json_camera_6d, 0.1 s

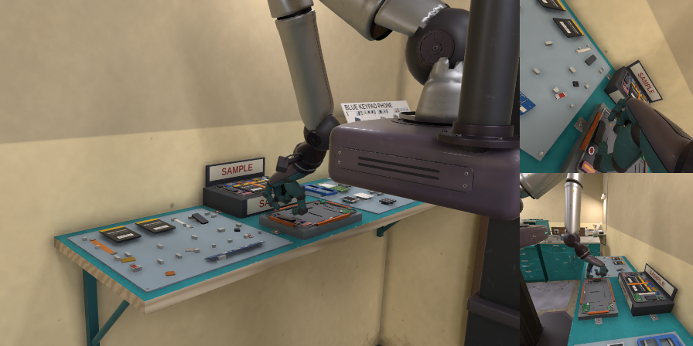R 63 94 1088, 14 92 37, -72 -16 67, 25, tips 17 19 106, 16 74 108, 7 44 74, -10 40 66, -21 39 59. Base. Camera 355, 3 -98 -21
{"arm": {"position": [0.063, 0.094, 1.088], "rotation": [-0.675, 0.361, -0.644, -0.725, -0.160, 0.670], "gripper": 0.025, "thumb": [0.017, 0.019, 0.106], "index": [0.016, 0.074, 0.108], "middle": [0.007, 0.044, 0.074], "ring": [-0.010, 0.040, 0.066], "little": [-0.021, 0.039, 0.059]}, "base": [0.000, 0.000, 0.000]}

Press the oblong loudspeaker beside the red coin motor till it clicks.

{"arm": {"position": [0.062, 0.094, 1.089], "rotation": [-0.678, 0.332, -0.655, -0.725, -0.158, 0.670], "gripper": 0.020, "thumb": [0.017, 0.022, 0.107], "index": [0.016, 0.069, 0.108], "middle": [0.007, 0.044, 0.073], "ring": [-0.010, 0.040, 0.065], "little": [-0.021, 0.039, 0.060]}, "base": [0.000, 0.000, 0.000]}
